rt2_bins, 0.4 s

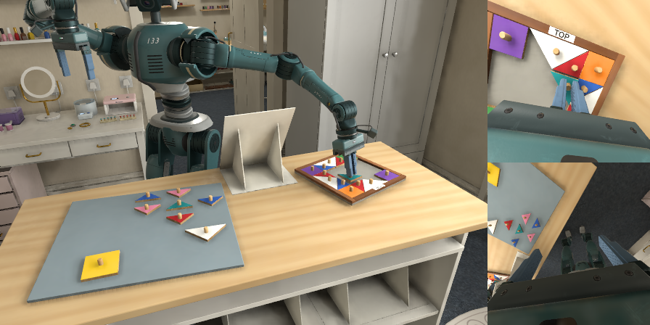R 416 18 405, 0 0 -100, 0 -100 0, 110. L 14 784 53, 9 23 -97, 94 -34 0, 11. Base. Camera 1074 1006 613, -76 -47 -45, -51 86 -4

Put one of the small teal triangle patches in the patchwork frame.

0 128 128 128 128 128 128 0 131 129 119 128 128 128 255 128 128 128
